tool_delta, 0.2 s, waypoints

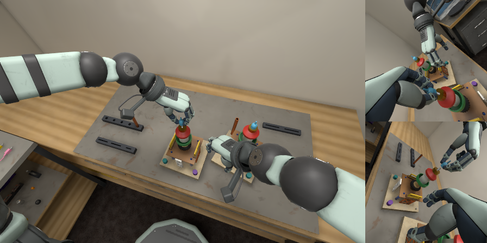R 71 471 179, 0 100 0, -51 0 86, 59, tips 12 4 104, 20 75 105, 5 75 105, -8 34 56. L -36 409 274, 4 100 -3, -100 4 9, 9, tips 14 -30 105, 20 -52 105, 6 -52 105, -8 -36 47. Base. Camera 675, -6 83 55, 100 7 0

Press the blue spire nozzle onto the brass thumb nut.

R500501500500500501499t500500500i500500500m500500500r500500500 L500500500500500500491t500492498i499505498m500504498r500501501
